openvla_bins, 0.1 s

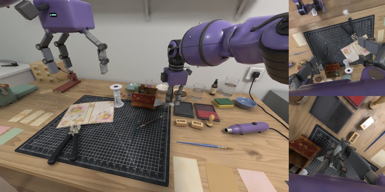R 135 25 605, 0 86 51, 22 50 -84, 13. L -180 -72 351, 0 86 51, -98 -11 18, 128. Camera 435, 0 -86 -51

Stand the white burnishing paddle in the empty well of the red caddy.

128 123 126 128 128 128 2 128 128 128 128 128 128 255
